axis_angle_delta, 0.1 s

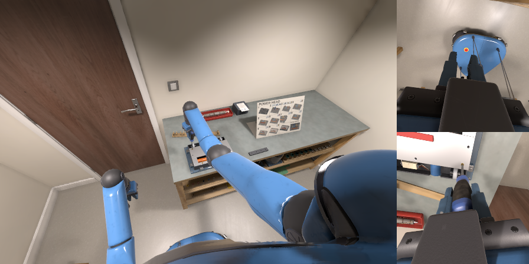R 683 -141 1058, 1 0 -100, -35 94 0, 30. L 414 235 1005, 0 0 -100, 0 -100 0, 22. Base. Head -16 49. Camera 104 -21 1767, 63 -18 -76, -28 -96 0

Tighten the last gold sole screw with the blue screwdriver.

right position: 0.0 0.0 0.1; rotation: 0.02 0.08 1.00 0.9; gripper: 0.0
left position: 0.1 0.0 0.0
base: 0.0 0.0 0.0
